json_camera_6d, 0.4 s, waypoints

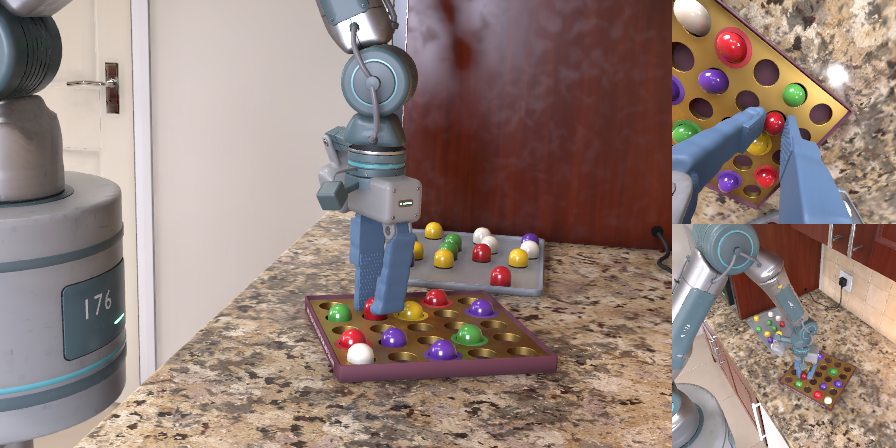R 39 86 1080, -3 97 23, -50 -22 84, 24. Camera 361, 2 -97 -23
{"arm": {"position": [0.039, 0.086, 1.080], "rotation": [-0.863, 0.088, -0.497, -0.503, -0.218, 0.836], "gripper": 0.024}}

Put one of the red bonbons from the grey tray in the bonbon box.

{"arm": {"position": [0.040, 0.089, 1.081], "rotation": [-0.863, 0.088, -0.497, -0.504, -0.219, 0.836], "gripper": 0.029}}
